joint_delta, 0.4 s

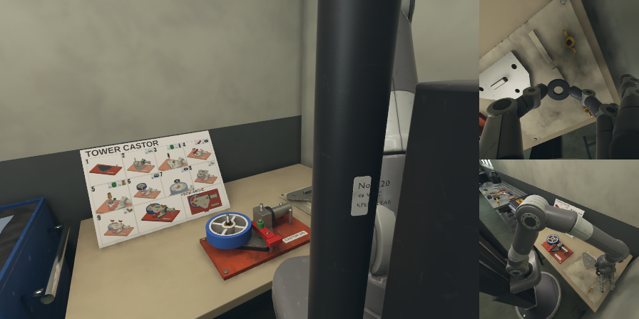R joints 13 24 -10 101 -13 65 60, 566 -187 69, 0 0 -100, -20 -98 0, 37, tips 0 -33 175, 30 108 169, 0 28 177, -30 107 171. Torso joints 678. Base. Camera -244 256 435, 95 -7 -31, -9 -99 -6

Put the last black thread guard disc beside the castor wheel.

R458393557613469491363485t500511497i500491506m500484495r500501499 B500500500
